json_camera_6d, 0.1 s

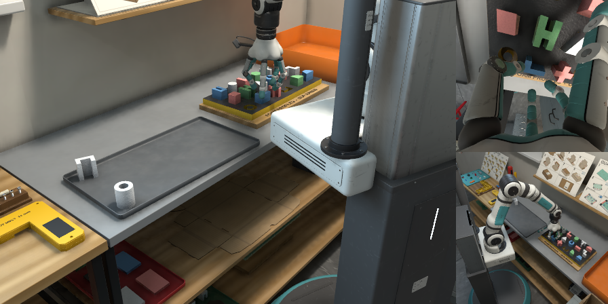R 115 -211 1481, 1 87 50, 99 -9 14, 50, tips 0 -33 147, 111 -36 131, 19 27 147, -20 26 147, -108 -35 134. Base. Camera 1410, -2 -88 -48
{"arm": {"position": [0.115, -0.211, 1.481], "rotation": [-0.165, -0.492, 0.855, 0.986, -0.094, 0.136], "gripper": 0.050, "thumb": [0.000, -0.033, 0.147], "index": [0.111, -0.036, 0.131], "middle": [0.019, 0.027, 0.147], "ring": [-0.020, 0.026, 0.147], "little": [-0.108, -0.035, 0.134]}, "base": [0.000, 0.000, 0.000]}

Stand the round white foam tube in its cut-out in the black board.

{"arm": {"position": [0.078, -0.187, 1.437], "rotation": [-0.233, -0.484, 0.843, 0.972, -0.128, 0.196], "gripper": 0.050, "thumb": [0.000, -0.033, 0.147], "index": [0.114, -0.037, 0.128], "middle": [0.019, 0.027, 0.147], "ring": [-0.020, 0.027, 0.147], "little": [-0.113, -0.036, 0.129]}, "base": [0.000, 0.000, 0.000]}
